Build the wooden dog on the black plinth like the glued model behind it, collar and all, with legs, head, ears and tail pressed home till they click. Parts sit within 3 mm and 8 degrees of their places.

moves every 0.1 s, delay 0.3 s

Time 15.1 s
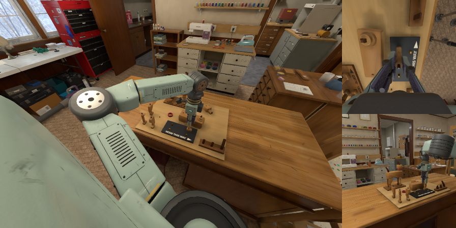C544 R528619355500600500460500408014e451552308 E534545

hold
hold
R500505500
R500501500500500500510
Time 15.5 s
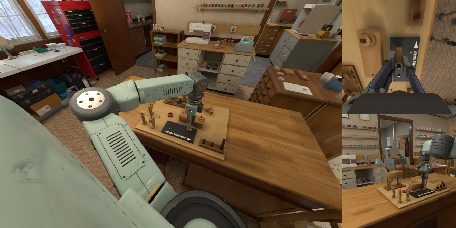C544 R528619355500600500459500409014e451553308 E534545

hold
R500500500
hold
R500498500
R500492500
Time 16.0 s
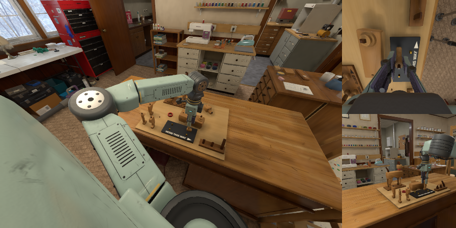C544 R528619355500600500459500409022e451552308 E534545

R500484500
R500476501
R498472501500502500512
R488469502500509500500
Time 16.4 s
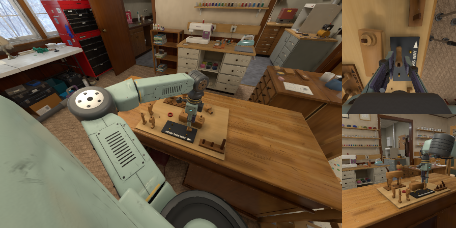C544 R528617355500600500459500409024e451552307 E534545

R477469504500518500500
R463478506500529500500e481509484
R452489508500539500500
R450499509500543500500
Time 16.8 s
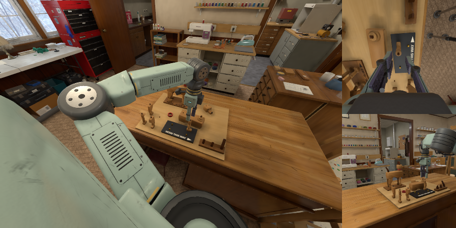C544 R525605356500600501451501413036e451547305 E534545

R450503509500544500500
R452507508500545501500
R453510508500544501500e486507482
R452514508500543501500e487505481
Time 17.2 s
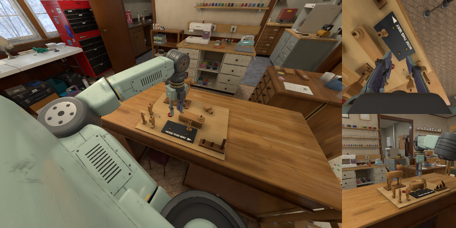C544 R505600359501600500412501453036e442553298 E534545

R450516509501541501500
R457518508501531500500
R468516506500520500500
R483510503500510501500
